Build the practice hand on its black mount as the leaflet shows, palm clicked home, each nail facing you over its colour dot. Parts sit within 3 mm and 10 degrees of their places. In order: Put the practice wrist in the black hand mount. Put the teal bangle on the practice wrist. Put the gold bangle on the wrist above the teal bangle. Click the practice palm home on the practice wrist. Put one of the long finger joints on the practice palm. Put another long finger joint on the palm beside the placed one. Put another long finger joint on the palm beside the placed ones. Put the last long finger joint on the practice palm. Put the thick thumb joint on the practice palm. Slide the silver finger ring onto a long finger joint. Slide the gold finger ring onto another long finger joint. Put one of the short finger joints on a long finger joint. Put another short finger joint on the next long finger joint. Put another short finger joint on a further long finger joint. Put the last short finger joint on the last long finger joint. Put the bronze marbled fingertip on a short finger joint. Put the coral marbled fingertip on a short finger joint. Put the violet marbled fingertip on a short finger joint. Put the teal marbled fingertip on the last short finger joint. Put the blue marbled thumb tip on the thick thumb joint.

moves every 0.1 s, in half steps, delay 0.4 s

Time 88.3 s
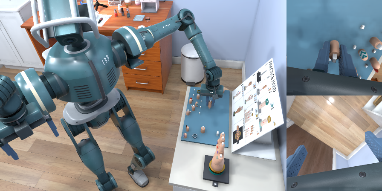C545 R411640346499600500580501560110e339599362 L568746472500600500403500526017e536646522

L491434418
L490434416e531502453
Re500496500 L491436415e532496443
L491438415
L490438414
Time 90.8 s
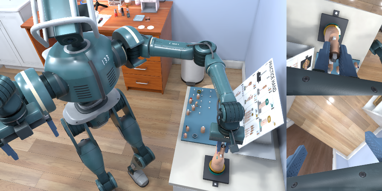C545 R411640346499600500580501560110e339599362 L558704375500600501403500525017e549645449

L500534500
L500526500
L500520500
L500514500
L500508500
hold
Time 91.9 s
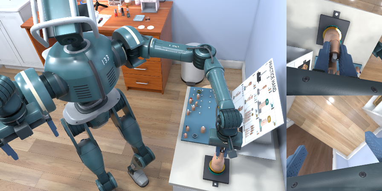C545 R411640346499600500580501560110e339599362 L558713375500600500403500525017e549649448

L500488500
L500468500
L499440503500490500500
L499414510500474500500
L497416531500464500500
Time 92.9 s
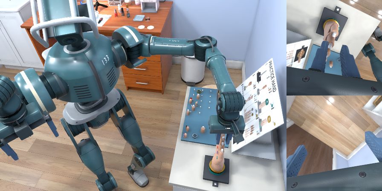C545 R411640346499600500580501560110e339599362 L557695380501600500400501504024e550642453

L492562587502452499500
L493566582502450499500
L494572579501450502500
L495576576501450502500
L495580569500452500500
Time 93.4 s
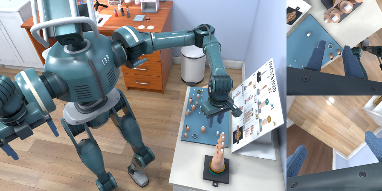C545 R411640346499600500580501560110e339599362 L555702406500600500409500459033e553643478

L494584563500452500500
L496588558500452500500
L497590548500452500500
L496582534500458500500
L497564520500468500500
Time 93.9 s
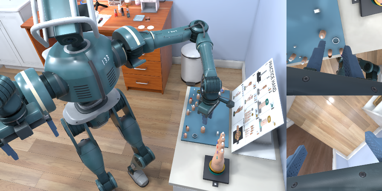C545 R411640346499600500580501560110e339599362 L553723426500600500438500421033e549648497

L499538507500482500500
L501514502500494500500
L500502500500498500500
hold
hold
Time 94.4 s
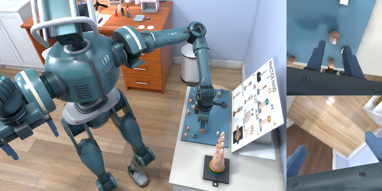C545 R411640346499600500580501560110e339599362 L552744436500600500472500404033e547653502

L503514498
L503530498e505506484
L502540499500498500500e505508481
L500542500e505510484
L500532500
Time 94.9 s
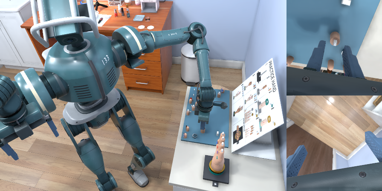C545 R411640346499600500580501560110e339599362 L553745436500600500473500404033e547653501

L500516500500500500482
L501506502
L500502500
hold
L500498500
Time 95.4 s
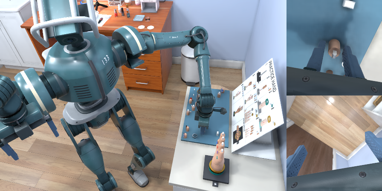C545 R411640346499600500580501560110e339599362 L553754436500600500474500403033e549656496

L500484500499502498500
L501468497499508498493
L507460492497520495500
L510458485496534489500
L515452478494548485504
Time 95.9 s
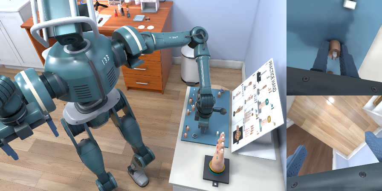C545 R411640346499600500580501560110e339599362 L553754436500600501474500403021e549656496

L520446470491554484500
L522444465487556485500
L521446463486558487500
L520446461486558487500
L519446460484558488500
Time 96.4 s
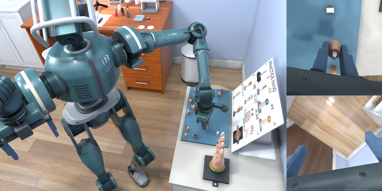C545 R411640346499600500580501560110e339599362 L556742432509600495446500416020e548653500

L518448455481558490500
L518450455480558493500
L517450456481558495500
L516452454482558496500
L513456454481556499500
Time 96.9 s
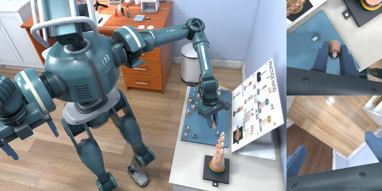C545 R411640346499600500580501560110e339599362 L561727421512596475410500457020e546650505

L511464455482550501500e511494475
L507482464487538501500
L502496476491524500500
L499502489496512500500
hold
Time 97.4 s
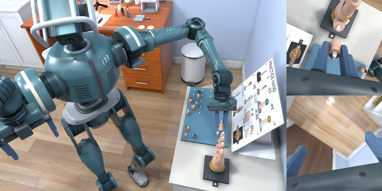C545 R411640346499600500580501560110e339599362 L565714409496589455400500509020e547648504

L500500500
hold
L499504498
L492518491502500499500
L488530484502498499500
L490532483502498499500
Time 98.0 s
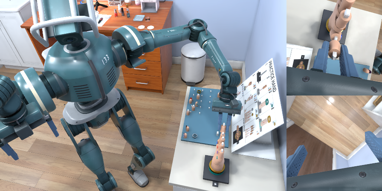C545 R411640346499600500580501560110e339598362 L566713404488587452403500525020e548648500

L495526487
L497518490
L498514492
hold
L499502498
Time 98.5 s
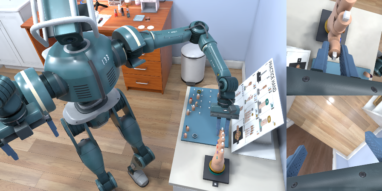C545 R411640346499600500580501560110e339598362 L564718402489587452403501524020e549650496

hold
hold
L500502500500500500510
L500502500500500500507
hold
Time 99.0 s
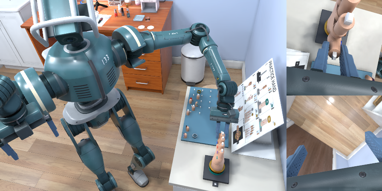C545 R411640346499600500580501560110e339598362 L564721400489587453403501524020e550651494

hold
L500490504
L503472514
L503456530503500498500
L500450548512502498500
L487470558519502496500
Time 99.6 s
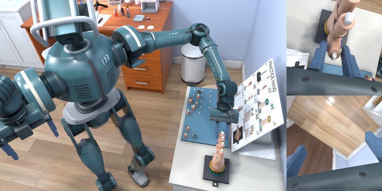C545 R411640346499600500580501560110e339598362 L564722400489587453403501524027e550651494

L466512563520502495500
L454550561524502493509
L450572554527502494500
L451580544525502495500
L451588539527504494500
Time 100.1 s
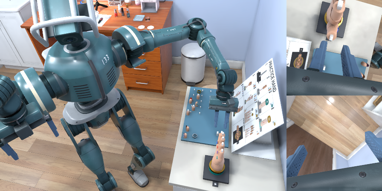C545 R411640346499600500580501560110e339598362 L563712410491591460403501525027e547647502

L453590535526504492500e514514460
L458588531526502492500e515520453
L469574522522502494500e512524456
L477558515516502496500e508524461
L489536509508500498500e504514475
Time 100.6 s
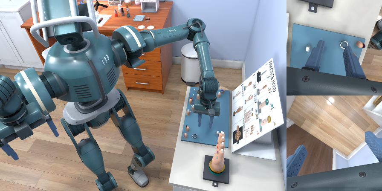C545 R411640346499600500580501560110e339598362 L550731424495598482404500527036e547650503

hold
hold
L500500500500500500500
hold
L502510499
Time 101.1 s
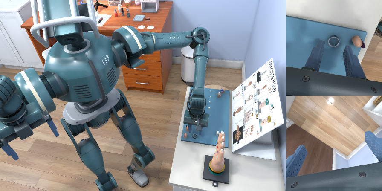C545 R411640346499600500580501560110e339599362 L542749429500600500404500528036e550655492

L503528498500498500500
L502534499500496500500
L499528498
L499518498
hold
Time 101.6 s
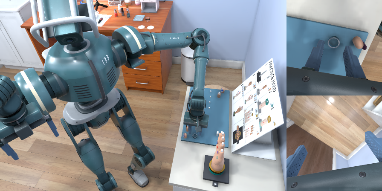C545 R411640346499600500580501560110e339599362 L542752429500600500404500528036e550656492

hold
L500500500500500500483
hold
hold
hold
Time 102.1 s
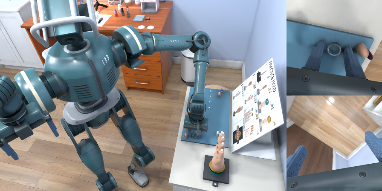C545 R411640346499600500580501560110e339599362 L542757429500600500404500527036e550658489

L500496500
L500478500500500500494
L502454499
L504428495
L507406492
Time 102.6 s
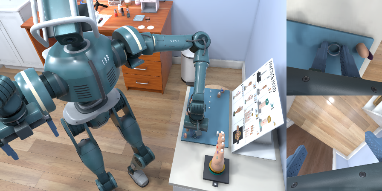C545 R411640346499600500580501560110e339599362 L542757429500600500404500527023e550658489

L510398485
L512396477
L516400468
L522404462e507474480
L526406453e511470466
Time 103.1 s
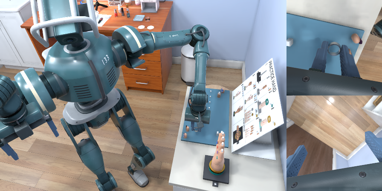C545 R411640346499600500580501560110e339599362 L543739428500600500404500526023e550653494

L530414444
L534422435
L539432427499498498500
L543446421
L544462420
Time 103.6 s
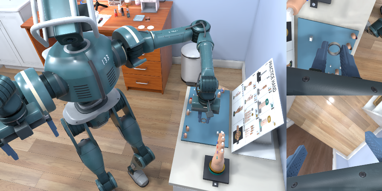C545 R411640346499600500580501560110e339599362 L549712417500600500404500526023e551646492

L535486436
L523506459
L512510480
hold
hold
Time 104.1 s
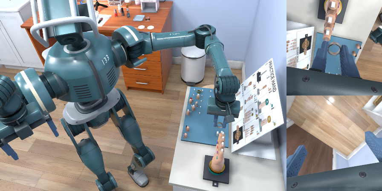C545 R411640346499600500580501560110e339599362 L560696397500600500403500526023e553641473

hold
L500518500501500502500
L500532500
L499534498
L497528499
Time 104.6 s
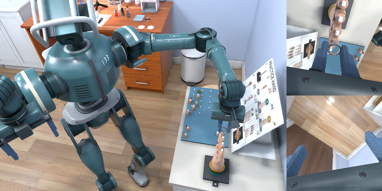C545 R411640346499600500580501560110e339599362 L562698393501600500403501526023e552641467

L498530501
L500532500
L500536500e500506500
L500538500
L500526500
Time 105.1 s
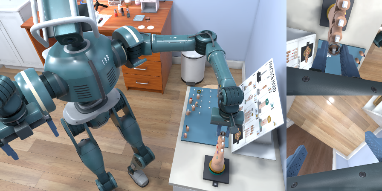C545 R411640346499600500580501560110e339599362 L562705393500600500403500526023e553644466

L500514500
L500506500
hold
hold
L500502500500500500510
